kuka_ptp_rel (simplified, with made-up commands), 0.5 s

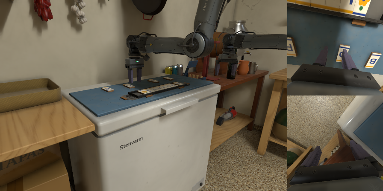R joints 14 -7 -29 80 6 -96 24, 463 -15 64, 0 0 -100, 0 100 0, 94. L joints 2 3 47 93 7 -96 -16, 314 558 51, 0 0 -100, -62 78 0, 45. Torso joints 594. Base. Camera -629 492 271, 95 2 -31, 2 -100 0

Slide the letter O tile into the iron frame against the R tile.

L: PTP_REL {A1 2.48, A2 2.93, A3 3.46, A4 -5.73, A5 -1.14, A6 1.88, A7 -2.55}
